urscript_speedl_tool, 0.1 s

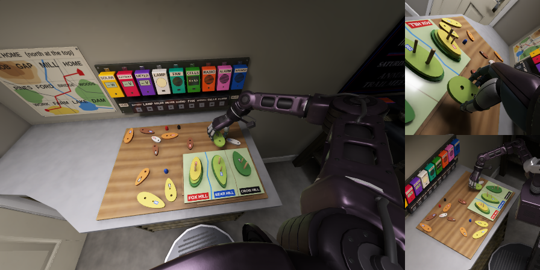R 73 471 383, 0 100 1, -99 0 -15, 43, tips 10 13 107, 21 70 106, 3 69 106, -10 76 102, -23 77 91. Base. Head -17 50. Camera 565, 0 77 64, 100 0 0

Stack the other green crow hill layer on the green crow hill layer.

speedl(in_tool([0.196, -0.126, -0.062, -0.02, 0.03, -0.20]), a=5)
rq_move(164)
set_thumb([0.000, 0.000, 0.000])
set_index([0.000, 0.000, 0.000])
set_middle([0.000, 0.000, 0.000])
set_ring([0.000, 0.000, 0.000])
set_little([0.000, 0.000, 0.000])
set_base([0.000, 0.000, 0.00])
set_head([0.00, 0.00])
